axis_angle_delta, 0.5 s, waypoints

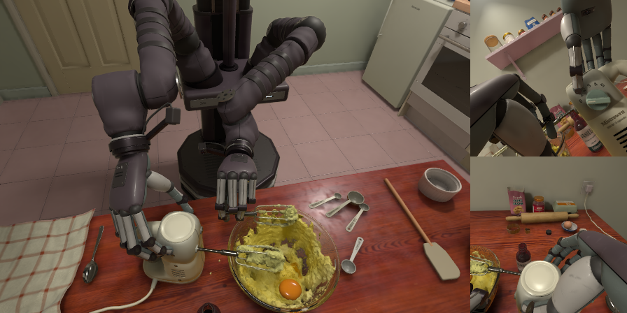R 846 -287 155, 25 44 -86, 88 -47 1, 67, tips 26 4 140, 23 85 140, 4 88 140, -14 81 135, -27 84 121. L 847 -193 131, 77 -22 -60, -56 21 -80, 53, tips 21 43 127, 18 -26 118, 11 -24 82, -8 -25 117, -21 -30 56. Camera 1116 -250 586, -69 18 -70, 22 97 3

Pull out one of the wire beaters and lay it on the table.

right position: 0.0 -0.2 -0.4; rotation: -0.32 0.89 -0.33 0.7; gripper: 5.2; thumb: -0.4 5.7 -1.7; index: -0.3 -3.3 -0.8; middle: 0.1 -1.7 -0.3; ring: 0.2 -0.7 -0.1; little: 0.0 0.0 0.0
left position: -8.0 4.1 1.9; rotation: 0.13 0.99 -0.03 21.4; gripper: 5.3; thumb: 0.0 0.0 0.0; index: -0.1 0.6 -0.7; middle: -0.7 -0.8 1.8; ring: 0.1 0.7 -0.9; little: 0.0 0.0 0.0
